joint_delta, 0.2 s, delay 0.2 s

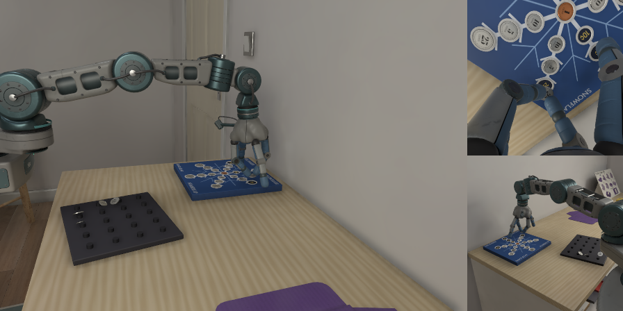R joints 36 -25 70 31 -1 73 -5, 761 -202 59, 11 -1 -99, 99 -9 11, 4, tips 0 -11 157, 97 0 156, 0 12 158, -97 0 156. Torso joints 548. Base. Camera 321 -1077 403, 38 88 -29, 92 -39 3

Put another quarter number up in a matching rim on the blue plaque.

R509486506513504480500496t500508495i500500500m500487492r499500500 B500500500
